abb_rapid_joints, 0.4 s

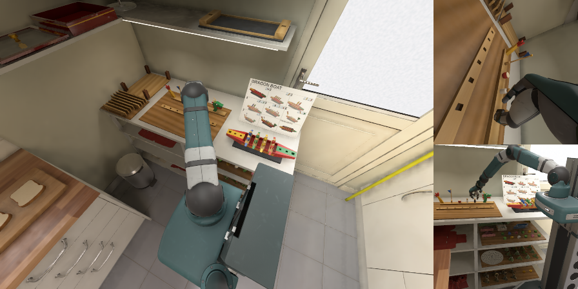R joints 57 66 66 4 -37, 457 -632 909, -20 -37 -91, 88 -47 0, 14, tips 15 27 125, 15 67 125, 6 44 74. Torso joints 730. Base. Head -65 55. Camera -29 107 1671, 24 -52 -82, -91 -42 0
MoveAbsJ [57.3,66.0,66.5,4.2,-37.4], vmax, fine, tool0;
g_MoveTo 13.7;
Set_thumb [15.2,26.5,124.5];
Set_index [15.4,66.8,125.2];
Set_middle [6.5,43.5,74.1];
Set_torso [729.6];
Set_base [0.0,0.0,0.0];
Set_head [-65.0,55.1];

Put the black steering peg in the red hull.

MoveAbsJ [57.5,66.9,64.9,4.9,-37.3], vmax, fine, tool0;
g_MoveTo 16.1;
Set_thumb [15.2,24.5,124.5];
Set_index [15.4,69.3,125.2];
Set_middle [6.4,43.5,73.9];
Set_base [-0.4,0.0,0.0];
